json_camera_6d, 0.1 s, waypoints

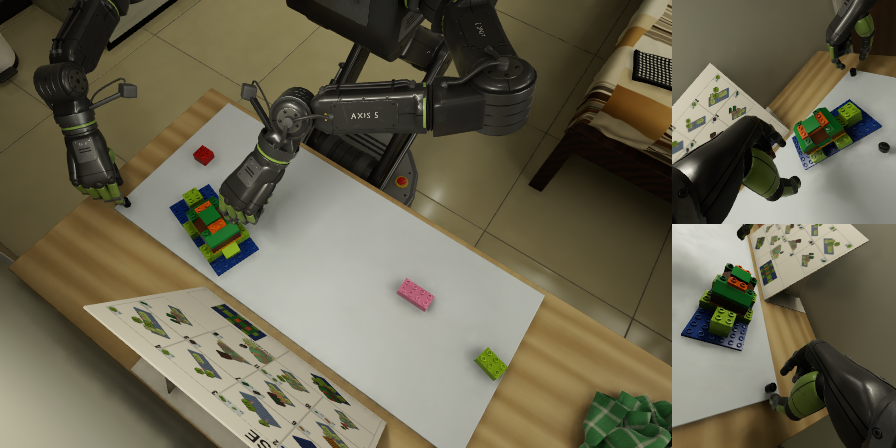R -434 -67 940, -3 46 89, 29 85 -44, 19, tips 15 23 124, 15 70 126, 6 44 74, -10 40 66, -22 39 59. L -157 -28 847, -3 47 88, 77 -55 32, 32, tips 15 -14 124, 15 -79 126, 6 -44 74, -10 -40 66, -21 -39 60. Base. Camera 877, 3 -46 -89
{"right": {"position": [-0.434, -0.067, 0.940], "rotation": [0.956, -0.245, 0.161, 0.292, 0.851, -0.436], "gripper": 0.019, "thumb": [0.015, 0.023, 0.124], "index": [0.015, 0.070, 0.126], "middle": [0.006, 0.044, 0.074], "ring": [-0.010, 0.040, 0.066], "little": [-0.022, 0.039, 0.059]}, "left": {"position": [-0.157, -0.028, 0.847], "rotation": [-0.634, -0.692, 0.347, 0.773, -0.550, 0.316], "gripper": 0.032, "thumb": [0.015, -0.014, 0.124], "index": [0.015, -0.079, 0.126], "middle": [0.006, -0.044, 0.074], "ring": [-0.010, -0.040, 0.066], "little": [-0.021, -0.039, 0.060]}, "base": [0.000, 0.000, 0.000]}

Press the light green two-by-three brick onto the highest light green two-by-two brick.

{"right": {"position": [-0.435, -0.068, 0.940], "rotation": [0.955, -0.246, 0.166, 0.295, 0.852, -0.432], "gripper": 0.018, "thumb": [0.015, 0.023, 0.124], "index": [0.015, 0.070, 0.126], "middle": [0.005, 0.044, 0.074], "ring": [-0.010, 0.040, 0.066], "little": [-0.021, 0.039, 0.060]}, "left": {"position": [-0.129, -0.011, 0.841], "rotation": [-0.626, -0.695, 0.354, 0.780, -0.543, 0.312], "gripper": 0.032, "thumb": [0.015, -0.014, 0.124], "index": [0.015, -0.080, 0.126], "middle": [0.006, -0.043, 0.073], "ring": [-0.010, -0.040, 0.066], "little": [-0.021, -0.039, 0.059]}, "base": [0.000, 0.000, 0.000]}
